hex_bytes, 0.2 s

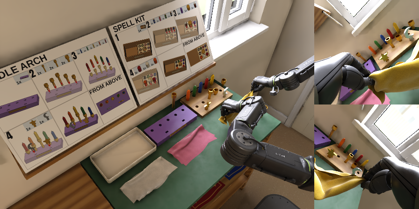R 496 906 974, -15 97 17, -63 -23 74, 0, tips 12 38 104, 18 43 106, 3 41 107, -11 38 102, -24 40 92. L 336 925 840, -12 98 14, 63 19 -75, 0, tips 13 -33 105, 18 -41 105, 3 -39 105, -10 -38 102, -24 -39 92. Base. Camera 1091, 0 72 70, 100 0 0

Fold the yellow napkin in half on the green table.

7FB7FD7957E68077FCFFF80080080080080080080080080080080080080080080078880374884C7F7804FFF800800800800800800800800800800800800800800800800800800
